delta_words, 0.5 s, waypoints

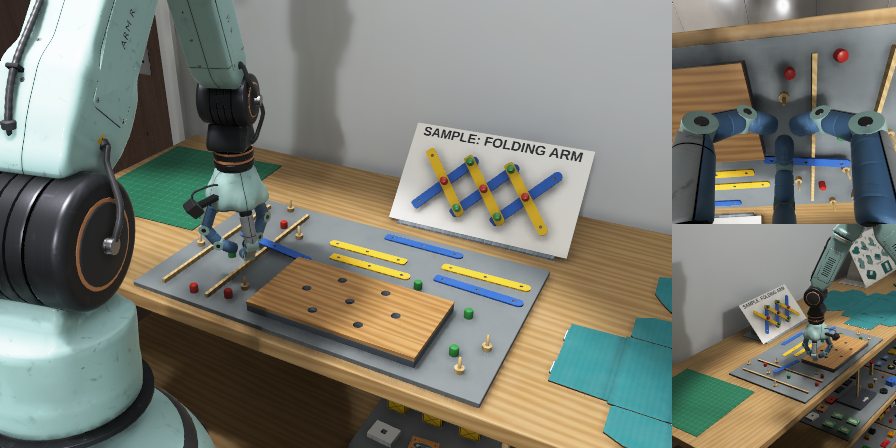R -156 541 913, 0 100 -1, -42 0 91, 12, tips 0 -15 132, 12 7 132, -12 7 132. Base. Camera 618, -1 47 88, 100 1 0

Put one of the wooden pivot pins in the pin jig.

R down 14 near 3 cw 1 open 2t500500500i502501501m499501501 B500500500
